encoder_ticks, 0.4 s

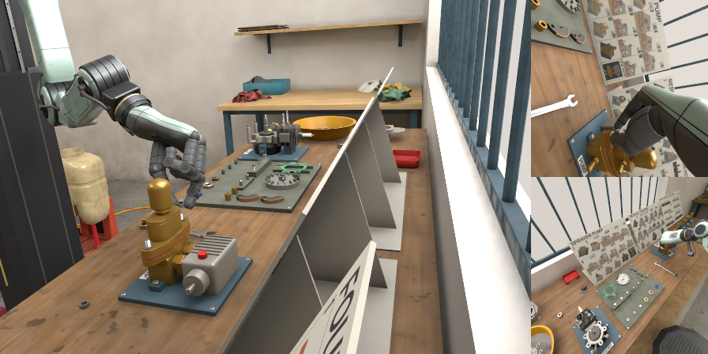R joints 34 5 104 16 -60 -66, 578 -290 108, 22 -51 -83, 94 33 4, 1, tips 19 41 148, 22 67 150, 8 54 76, -13 51 68. Torso joints 739. Base. Camera 936 -872 363, -32 89 -32, 95 31 -7
2436,2101,3229,2231,1361,1294,1,19,41,148,22,67,150,8,54,76,-13,51,68,739,0,0,2048

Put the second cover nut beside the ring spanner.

2368,2034,3201,2133,1476,1414,0,21,53,144,24,54,146,8,54,76,-13,51,68,739,0,0,2048
